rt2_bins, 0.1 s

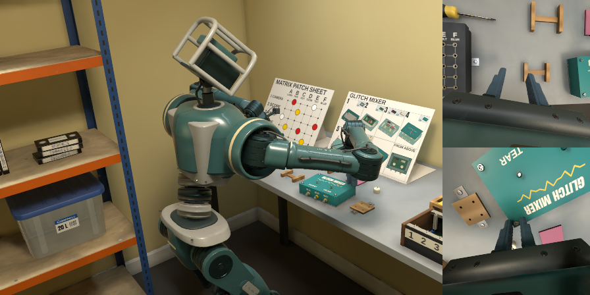R 494 -180 58, 0 3 -100, 14 99 3, 15. L 425 162 114, 45 -9 -89, -18 -98 0, 40. Base. Camera -654 -1226 828, 47 80 -37, 84 -53 -9

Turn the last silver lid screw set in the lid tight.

0 128 128 127 126 129 123 254 128 128 128 128 128 128 163 128 128 128
